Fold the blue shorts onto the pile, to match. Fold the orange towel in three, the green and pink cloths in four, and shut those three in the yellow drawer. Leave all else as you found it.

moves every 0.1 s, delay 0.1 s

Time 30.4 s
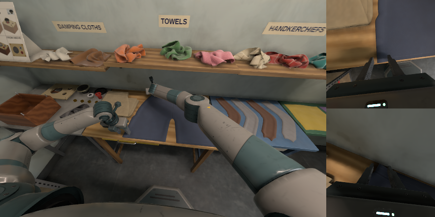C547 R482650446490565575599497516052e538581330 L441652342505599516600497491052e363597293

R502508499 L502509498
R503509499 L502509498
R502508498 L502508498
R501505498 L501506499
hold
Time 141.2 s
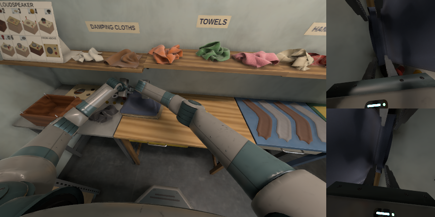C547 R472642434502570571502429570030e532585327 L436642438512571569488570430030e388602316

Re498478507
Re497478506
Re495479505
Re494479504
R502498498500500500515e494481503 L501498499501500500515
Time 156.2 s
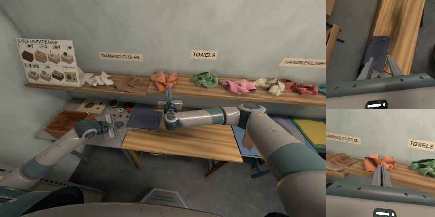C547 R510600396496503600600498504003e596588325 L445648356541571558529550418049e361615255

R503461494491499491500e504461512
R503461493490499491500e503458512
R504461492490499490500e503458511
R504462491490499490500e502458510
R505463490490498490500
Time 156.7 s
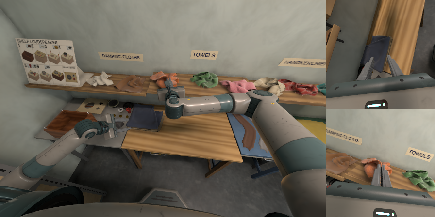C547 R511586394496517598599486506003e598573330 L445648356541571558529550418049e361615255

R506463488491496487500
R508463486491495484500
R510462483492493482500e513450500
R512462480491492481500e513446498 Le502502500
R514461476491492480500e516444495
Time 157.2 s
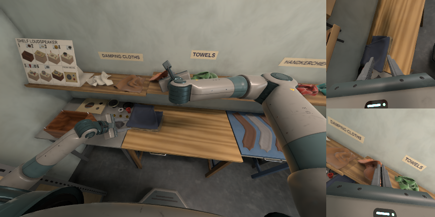C547 R513572390495530595594469515003e601556332 L445648356541571558529550418049e361615255

R516462473491492480500e515447493
R518463471492492480500e515449490
R519465469492492480500e516450488
R520470468492492480500e516453486
R521474468491492480500
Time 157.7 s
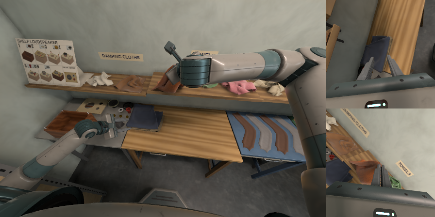C547 R519558379494542591580447530003e607535329 L445648356541571557529550418049e362615255

R520479469491491480500
R521485469491491480500
R522491469492490482500
R524495468493490484500
R526498466494489485500
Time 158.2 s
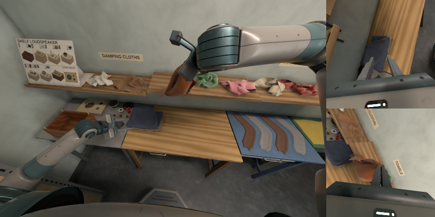C547 R527551368496553585559433545003e613520323 L445648356541571558529550418049e362615255

R528499464495488486500
R529499463495487486500
R530499464495487486500
R528499467494488486500
R525499471494488486500
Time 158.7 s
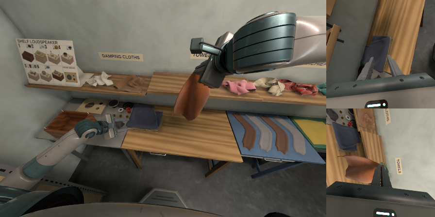C547 R539551353493561579534427559003e627514311 L445648357541571558529550418049e361615255

R519499477494488486500
R514500482495488487500
R508500489496491491500
hold
R502499497
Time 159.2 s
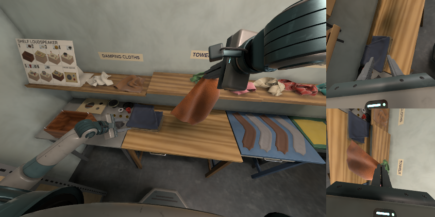C547 R544551347492567574515427567003e634512305 L445648357541571558529550418049e361615255

hold
R501499498500500499500
hold
hold
hold
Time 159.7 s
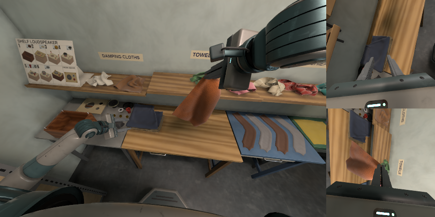C547 R544551347492567574514427567003e634512305 L445648357541571558529550418049e361615255

hold
hold
hold
hold
hold
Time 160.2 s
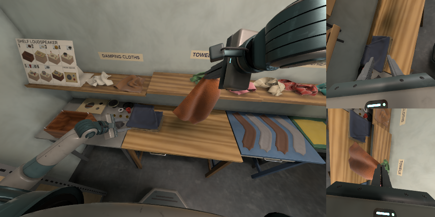C547 R544551347492567574514427567003e633512305 L445648357541571558529550418049e361615255

hold
hold
hold
hold
hold
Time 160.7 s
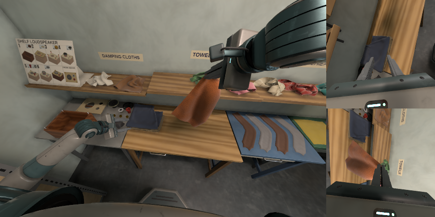C547 R544551347492567574514427567003e633512305 L445648357541571558529550418049e361615255

hold
hold
hold
hold
hold
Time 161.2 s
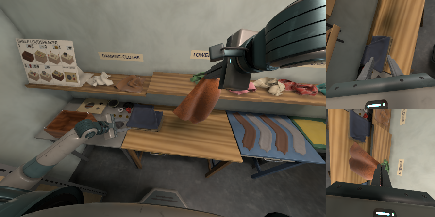C547 R544551347492567574514427567003e633512305 L445648357541571558529550418049e361615255

hold
hold
hold
hold
hold
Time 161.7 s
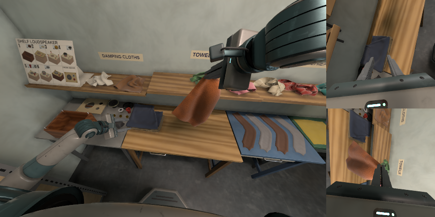C547 R544551347492567574514427567003e633512305 L445648357541571558529550418049e361615255

hold
hold
hold
hold
hold
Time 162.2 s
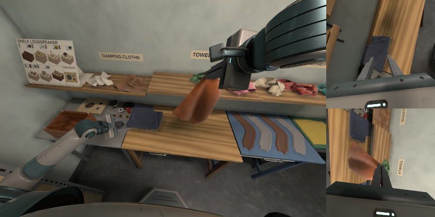C547 R544551347492567574514427567003e633512305 L445648357541571558529550418049e361615255

hold
hold
hold
hold
hold
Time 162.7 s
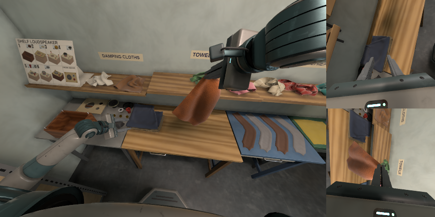C547 R544551347492567574514427567003e633512305 L445648357541571558529550418049e361615255

hold
hold
hold
hold
hold
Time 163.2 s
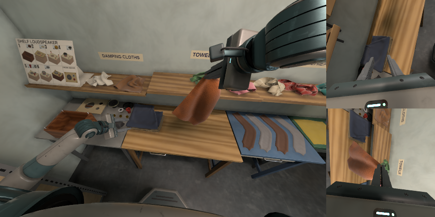C547 R544551347492567574514427567003e633512305 L445648357541571558529550418049e361615255

hold
hold
L513480498496504497500
L526462498492508494500
L536446498489511492500e500485554
L540443497488513491500e506487558
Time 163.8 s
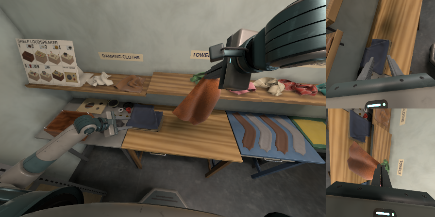C547 R544551347493567574514427567003e634512305 L449642357546571552527545415049e361614260

R501499499500499500500 L541444496488513490500
L540446495488513490500
L540449494487513490500
L538452494487513490500
L538456495487514490500
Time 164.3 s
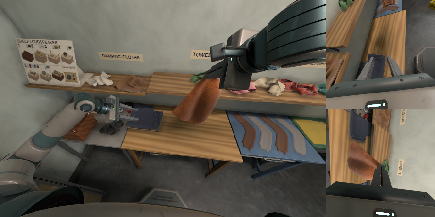C547 R544550347492567574513427567003e634512304 L465621355563572531516527405049e364609281

L536459496488513489497
L536463496488513489497
L535466495488513489500
L535471495487513490500
L534475495487513490500
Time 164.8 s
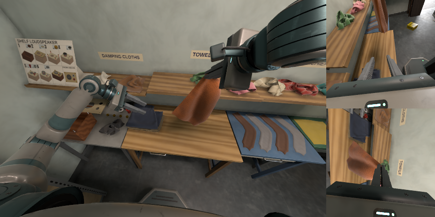C547 R544551346492567574513427567003e634512304 L479606354576565507501509400046e374607299

L534479495488513490500
L533483495488513490500e538508527
L532487495488512490500
L531490495488511491500
L530494494491508493500
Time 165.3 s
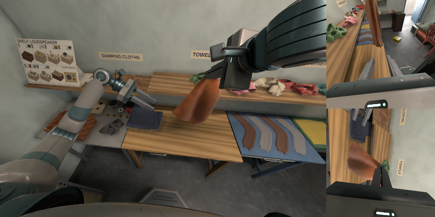C547 R544551346492567574513427567003e633512304 L493599353583552480482491402046e390610312

L529497494
L528500492
L527502491
L526504490
L524506490
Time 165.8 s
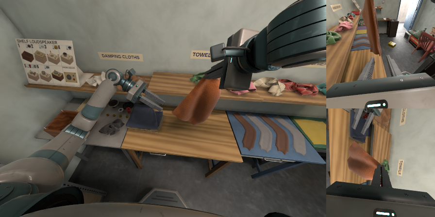C547 R544551346492567574513427567003e633512304 L503599350584548474478487403046e397612315

L517505492
L510503495
hold
hold
hold
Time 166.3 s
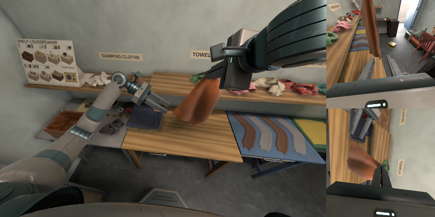C547 R544551346492567574513427567003e633512304 L509600348584548475478487403046e401614315

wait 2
L510505496
L520510494
L527514492
L528514492
L524513493
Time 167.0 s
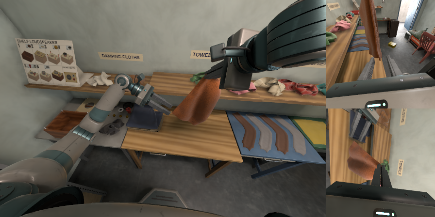C547 R544551346492567574513427567003e634512304 L513603347584548474478487403046e404616316

L520510494
L514507496
L510504496
hold
L502501498
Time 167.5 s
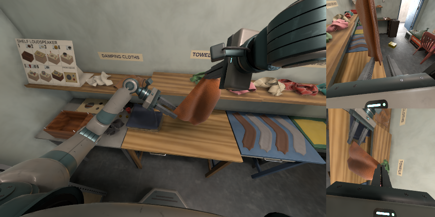C547 R544551346492567574513427567003e633512304 L521607346584548474478487403046e409619315

hold
L500500499500500500485
hold
hold
hold
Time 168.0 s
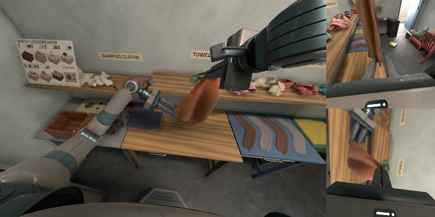C547 R544551346492567574513427567003e633512304 L522608345584548475478487403031e409619315

L499499499500500500485
hold
L499499499501500500484
hold
L500499498
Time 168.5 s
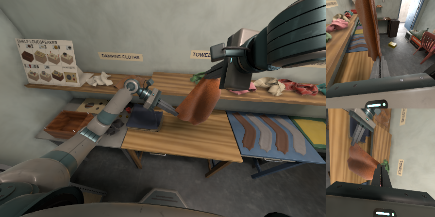C547 R544551346492567574513427567003e633512304 L522608346584548475478487403003e409619315

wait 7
L499499499
hold
hold
hold
R504500498498500502500 L492496502503497503500
R509502499497500505500e519511486 L486493505507494506500
R514504499495500508500 L481490507511491509500
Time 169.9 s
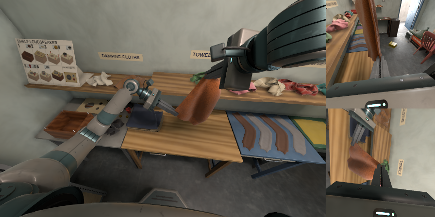C547 R545551346492567574514428568003e634512304 L521607345584548475479488403003e409619315

R515506498495500509500 L481488507512489510500
R515508498495500509500 L481486507513489511500
R514509498495500509500 L482485507513489511500
R513511499494500509500 L482484507513489511500
R513512499494500509500 L483483507513488510500
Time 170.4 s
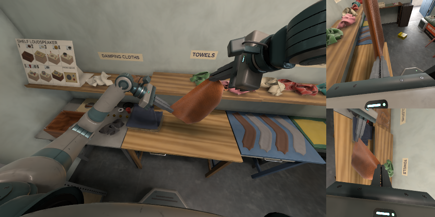C547 R550553346484571569522434572003e644519296 L514603349578562495493501400003e401612318

R512513499494500509500 L485482506513488510500
R511514498494500509500 L487481505513489510500
R510514498494500509500 L489481505513489511500
R510515498494500509500 L491480505512489511500
R509517498495499512500 L493478504511491512500
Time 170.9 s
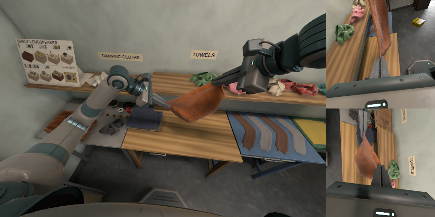C547 R555559346475574563529444577003e652528287 L508597352568571518507519402003e399603324

R509519498495497515500 L494476504510494513500
R508522497495495518500 L495474503509495513500e517457530
R508524497496495519500 L495472503509496514500e513447530
R508526497496495520500 L496470502509496514500e511437530
R507528497496495520500 L495468502509497514500e510431527
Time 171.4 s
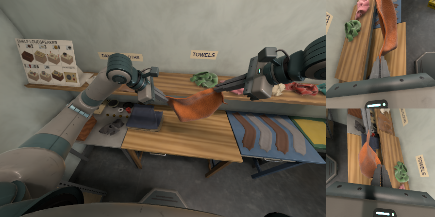C547 R559568346456571556536457583003e662542270 L506586354551578536511535407003e406583337

R506529498496495520500 L495467502508497514500e511429524
R505530498496495520500 L496468502508497514500e513428519
R503529499496495520500 L496469502508497514500e515429515
R502529499496495520500 L497471502508497513500
R500528499497494520500 L499474501508497512500e513437508
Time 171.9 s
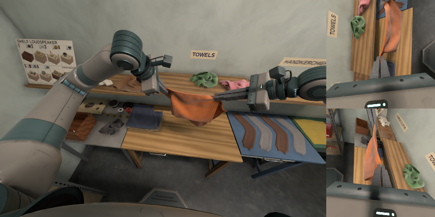C547 R561579346436560548539471587003e667550257 L505576355535582545507546411003e410560344

R497527500498494520500 L501475502508498510500e512437503
R494526501499494520500 L503476502508499509500e510437500
R490527501499495520500 L505477501508499509500e513443499
R486526502500495520500 L507477501508499509500e518444497
R483526503500495520500 L510479500508499509500e521446496
